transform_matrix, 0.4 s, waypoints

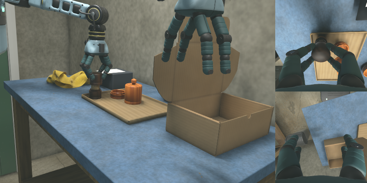R 439 -210 233, 0 0 -100, 0 100 0, 112, tips 19 -66 131, 19 66 131, -19 66 131, -19 -66 131. L 410 332 94, -2 -1 -100, 98 18 -2, 23, tips 20 18 129, 19 -21 130, -19 -22 130, -19 21 130. Base. Camera 145 -595 294, 42 87 -26, 91 -42 5
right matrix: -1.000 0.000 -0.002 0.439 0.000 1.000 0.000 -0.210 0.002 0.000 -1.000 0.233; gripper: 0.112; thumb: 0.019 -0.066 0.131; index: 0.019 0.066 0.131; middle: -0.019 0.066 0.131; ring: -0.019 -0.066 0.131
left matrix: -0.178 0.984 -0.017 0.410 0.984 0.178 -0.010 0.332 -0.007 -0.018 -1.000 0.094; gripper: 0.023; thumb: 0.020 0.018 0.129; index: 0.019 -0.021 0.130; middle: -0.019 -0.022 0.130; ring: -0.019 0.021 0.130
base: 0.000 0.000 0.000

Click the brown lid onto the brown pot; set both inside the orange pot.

right matrix: -1.000 0.000 -0.003 0.438 0.000 1.000 0.001 -0.210 0.003 0.001 -1.000 0.233
left matrix: -0.179 0.984 -0.015 0.410 0.984 0.179 -0.011 0.331 -0.008 -0.017 -1.000 0.058; gripper: 0.008; thumb: 0.017 -0.007 0.117; index: 0.021 0.021 0.103; middle: -0.017 0.021 0.102; ring: -0.017 -0.021 0.103
